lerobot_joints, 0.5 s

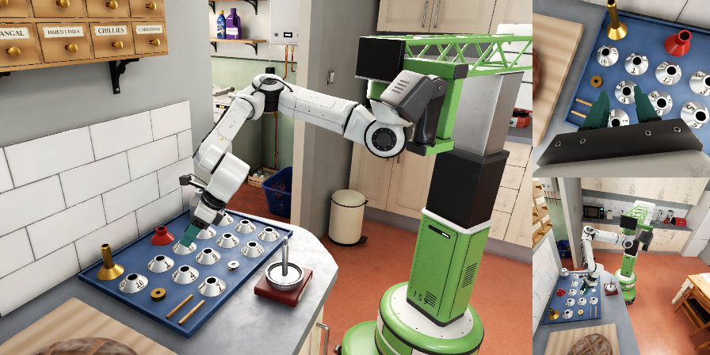R joints 58 104 -108 103 -114 64 87, 871 -151 146, 46 -29 -84, -54 -84 0, 44. Torso joints 503. Base. Camera 1120 692 689, -46 -79 -40, -87 50 1
{"j1.pos": 58.4, "j2.pos": 104.4, "j3.pos": -107.7, "j4.pos": 102.7, "j5.pos": -114.4, "j6.pos": 64.1, "j7.pos": 87.0, "grip.pos": 47, "t1.pos": 503.2, "forward.pos": 0.0, "left.pos": 0.0, "turn_left.pos": 0.0}

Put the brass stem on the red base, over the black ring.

{"j1.pos": 55.2, "j2.pos": 97.9, "j3.pos": -106.9, "j4.pos": 74.8, "j5.pos": -104.6, "j6.pos": 53.5, "j7.pos": 53.7, "grip.pos": 47, "t1.pos": 503.2, "forward.pos": 0.1, "left.pos": 0.1, "turn_left.pos": 0.0}
